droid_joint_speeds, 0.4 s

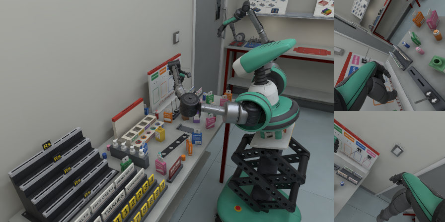R joints 163 67 -90 83 96 -109 17, 444 -399 1237, 0 0 -100, 100 0 0, 96, tips 15 -12 123, 21 106 124, 4 106 125, -13 107 122, -28 104 102. L joints 112 29 -77 80 105 -69 -45, 612 5 984, 29 0 -96, 1 100 1, 25, tips 15 -19 125, 15 -74 125, 7 -44 74, -10 -40 66, -21 -39 60. Torso joints 138. Base. Camera -129 1293 1675, 47 -72 -51, -85 -52 -3

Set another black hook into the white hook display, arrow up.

[0.01, -0.01, 0.00, -0.01, 0.00, -0.01, 0.00, 0.00, 0.000, 0.000, 0.000, 0.000, 0.000, 0.000, 0.000, 0.000, 0.000, 0.000, 0.000, 0.000, 0.000, 0.000, 0.000, -0.12, -0.19, -0.04, -0.89, 0.53, -0.73, -0.28, 0.74, 0.000, 0.000, 0.000, 0.000, 0.000, 0.000, 0.000, 0.000, 0.000, 0.000, 0.000, 0.000, 0.000, 0.000, 0.000, -0.003, 0.000, 0.000, 0.000]
